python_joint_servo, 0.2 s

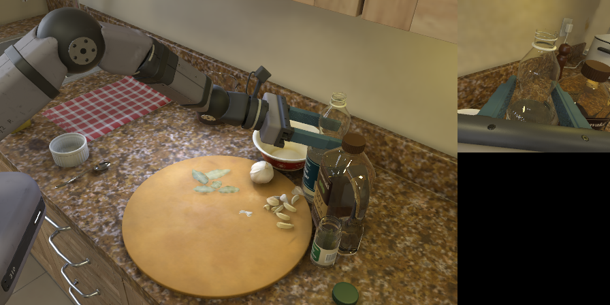R joints -35 52 82 61 -43 139, 733 264 165, 96 -7 -27, -7 -100 1, 65. Torso joints 869. Camera 470 -424 655, 4 79 -61, 100 -4 1
arm.servo_j([-0.603, 0.911, 1.431, 1.064, -0.759, 2.420])
arm.gripper.move(0.065)
torso.move(0.869)

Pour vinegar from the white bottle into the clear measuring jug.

arm.servo_j([-0.598, 0.918, 1.420, 1.057, -0.753, 2.422])
